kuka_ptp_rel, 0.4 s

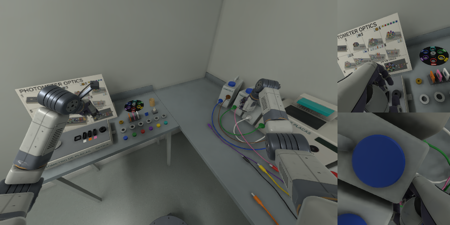R joints 60 31 -10 44 31 -87 150, 734 -488 97, 80 18 -58, -55 -20 -81, 0, tips 13 41 104, 18 61 107, 7 45 62, -10 43 56, -22 41 51. L joints 30 45 -8 123 31 -107 69, 528 342 196, 20 -22 -96, -74 -67 0, 13, tips 17 -27 106, 17 -67 108, 7 -43 74, -10 -40 66, -22 -39 60. Torso joints 714. Base. Head 0 43. Camera 130 2 581, 73 0 -68, 0 -100 0

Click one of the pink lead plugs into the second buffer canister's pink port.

R: PTP_REL {A1 -1.05, A2 0.13, A3 0.32, A4 1.92, A5 0.21, A6 -0.71, A7 0.77}
L: PTP_REL {A1 0.05, A2 0.00, A3 -0.01, A4 0.20, A5 0.00, A6 -0.18, A7 0.08}
L: GRIP(13.2)
